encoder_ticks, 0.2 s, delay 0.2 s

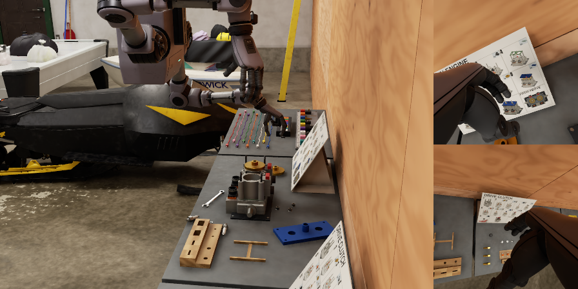R joints 1 118 97 -71 82 -137, 377 -456 1452, -40 23 -89, 71 -54 -46, 96, tips 15 -12 123, 26 105 124, 5 106 125, -16 106 122, -40 102 103. L joints -12 27 111 21 -58 24, 437 375 1042, 5 -16 -99, -99 -17 -2, 42, tips 15 -18 124, 23 -75 126, 5 -75 125, -11 -40 66, -27 -38 60. Torso joints 698. Base. Camera 528 -1783 1753, -16 93 -33, 99 16 -2
2056,3394,3154,1245,2981,485,96,15,-12,123,26,105,124,5,106,125,-16,106,122,-40,102,103,1908,2356,3313,2291,1393,2316,42,15,-18,124,23,-75,126,5,-75,125,-11,-40,66,-27,-38,60,698,0,0,2048

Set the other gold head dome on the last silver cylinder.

2055,3394,3153,1246,2980,485,96,15,-12,123,26,105,124,5,106,125,-16,106,122,-40,102,103,1934,2333,3164,2251,1486,2290,42,15,-18,124,23,-75,125,5,-75,125,-11,-40,66,-27,-38,60,698,0,0,2048
